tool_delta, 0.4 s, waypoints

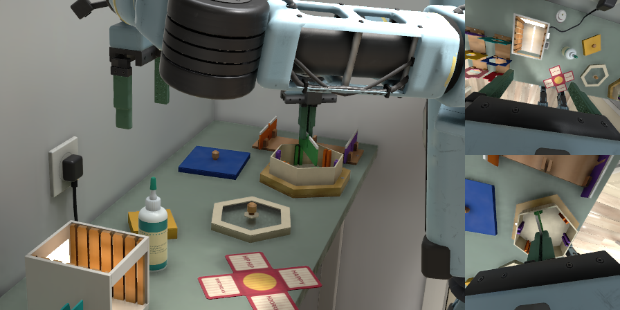R 181 560 1567, 1 100 0, 98 -1 18, 3. L -109 337 1023, 0 100 0, 33 0 94, 110. Base. Camera 661, 2 37 93, 100 -4 0

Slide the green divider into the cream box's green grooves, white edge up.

R500500518500500500497 L500500500 B500500500
